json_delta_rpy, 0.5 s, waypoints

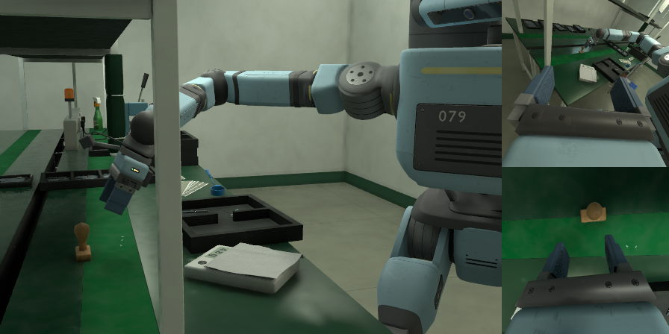R 510 -682 121, 34 -32 -88, -62 -79 4, 59. L 577 84 372, 3 -100 -7, -99 -4 15, 94. Camera 1306 73 391, -87 -46 -18, -47 88 0

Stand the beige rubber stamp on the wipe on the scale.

{"right": {"position": {"x": 12.9, "y": -39.0, "z": -0.3}, "rotation": {"roll": -0.5, "pitch": -4.3, "yaw": -4.5}}, "left": {"position": {"x": 0.0, "y": -0.1, "z": 0.0}}}
